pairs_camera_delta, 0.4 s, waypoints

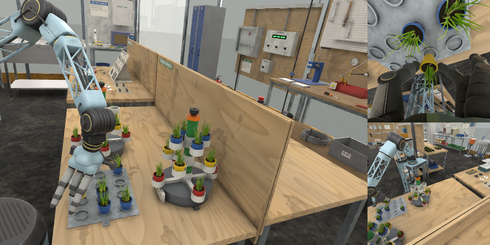R -372 231 874, -36 85 39, -14 36 -92, 41, tips 0 -33 176, 30 103 172, 0 31 178, -30 108 170. Camera 1408, 10 -92 -37

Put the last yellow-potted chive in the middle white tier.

position x=-31 y=-96 z=+22 rotation rx=+1.1 ry=-11.5 rz=-4.2 grip=-15 thumb thumb_x=+0 thumb_y=+5 thumb_z=-1 index index_x=+0 index_y=-3 index_z=+1 middle middle_x=+0 middle_y=-7 middle_z=-2 ring ring_x=+0 ring_y=-8 ring_z=+4
